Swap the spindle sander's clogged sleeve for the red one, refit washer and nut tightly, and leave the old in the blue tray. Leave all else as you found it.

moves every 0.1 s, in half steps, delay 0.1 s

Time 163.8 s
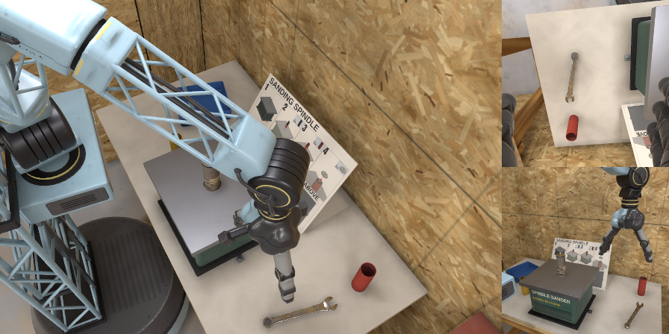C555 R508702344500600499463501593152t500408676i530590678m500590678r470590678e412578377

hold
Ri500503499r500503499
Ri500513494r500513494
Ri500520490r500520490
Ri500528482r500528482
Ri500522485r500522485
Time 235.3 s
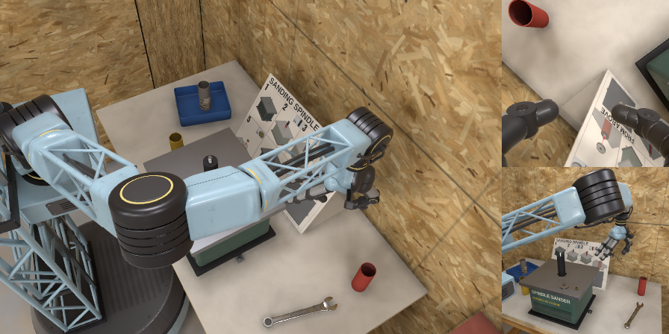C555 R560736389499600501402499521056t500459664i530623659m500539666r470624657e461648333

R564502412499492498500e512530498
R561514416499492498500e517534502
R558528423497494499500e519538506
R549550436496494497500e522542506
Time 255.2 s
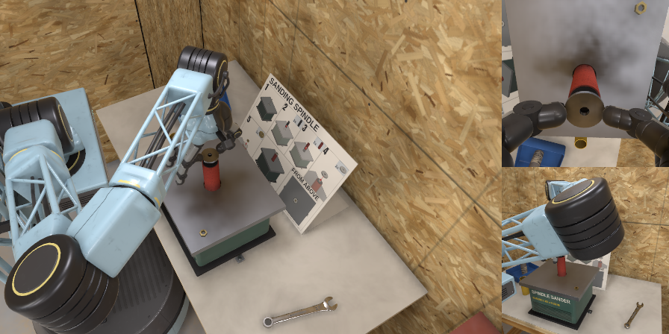C555 R474715416500600500413500451036t500468658i530594676m500528660r470596676e431652309

R500504500
R498508501
R498510501
R500510500
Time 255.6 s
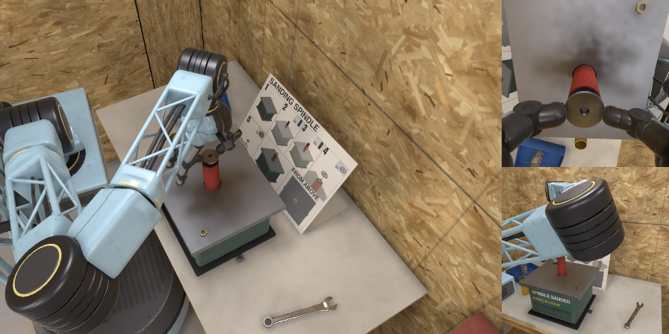C555 R474716416500600500413500451036t500468658i530594676m500528660r470596676e431653309

R500510500
R500510500
R500510500
R500508500
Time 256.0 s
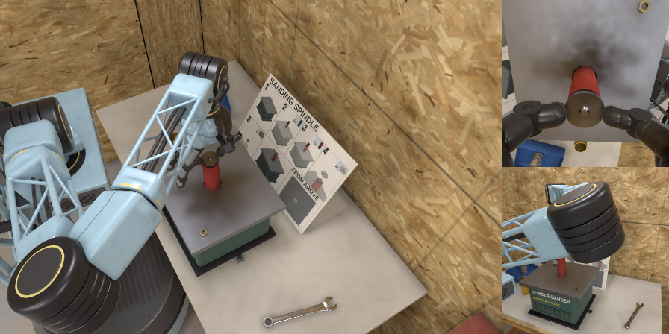C555 R474719416500600500413500451036t500468658i530594676m500528660r470596676e431654309

R500508500
R500510500
R500510500
hold
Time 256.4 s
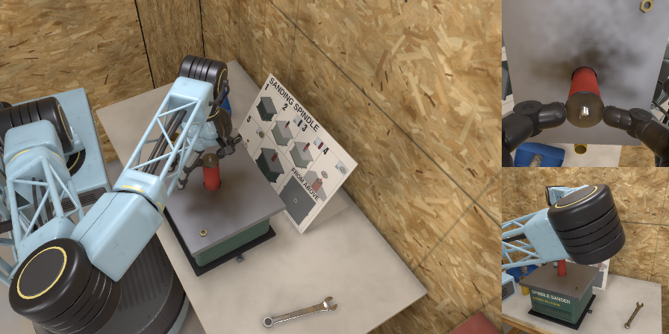C555 R474720416500600500413500451036t500468658i530594676m500528660r470596676e432654309

R500500500
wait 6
Re510526497
Re519550494
Re519550494
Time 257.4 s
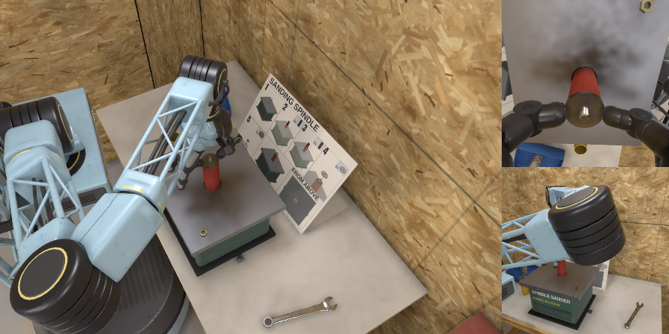C555 R474720416500600500413500451036t500468658i530594676m500528660r470596676e434660308

Re521550497
Re522552499
Re522548502
R500500500e520544503
